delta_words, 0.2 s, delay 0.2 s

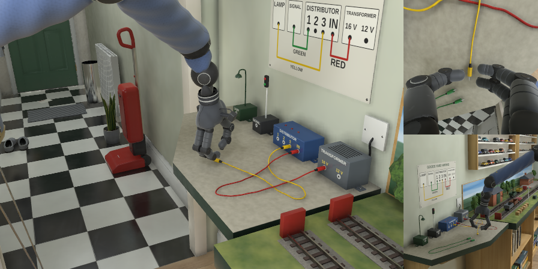R 37 533 1140, 14 98 16, -63 21 -75, 22, tips 0 -23 159, 15 22 160, -15 22 160. Base. Camera 577, -1 38 92, 100 2 0

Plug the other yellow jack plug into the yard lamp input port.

R right 5 down 33 away 7 open 1t500500500i500500500m500500500 B500500500
